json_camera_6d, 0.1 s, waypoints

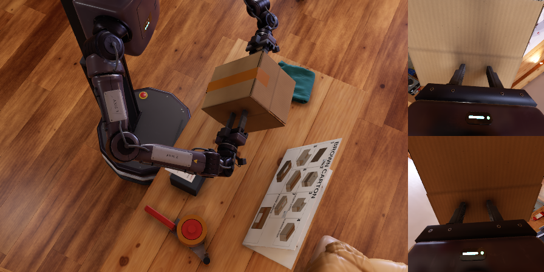R 124 -75 1585, 30 -86 40, -65 12 75, 50. L 191 -266 1675, -29 87 -40, 65 -12 -75, 50. Base. Camera 1624, 0 -42 -91
{"right": {"position": [0.124, -0.075, 1.585], "rotation": [0.697, 0.491, 0.523, -0.649, 0.122, 0.751], "gripper": 0.050}, "left": {"position": [0.191, -0.266, 1.675], "rotation": [0.698, 0.481, 0.530, 0.653, -0.123, -0.748], "gripper": 0.050}, "base": [0.000, 0.000, 0.000]}

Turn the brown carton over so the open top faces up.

{"right": {"position": [0.122, -0.084, 1.587], "rotation": [0.798, 0.460, 0.389, -0.520, 0.199, 0.831], "gripper": 0.050}, "left": {"position": [0.185, -0.262, 1.672], "rotation": [0.797, 0.460, 0.393, 0.524, -0.203, -0.827], "gripper": 0.050}, "base": [0.000, 0.000, 0.000]}
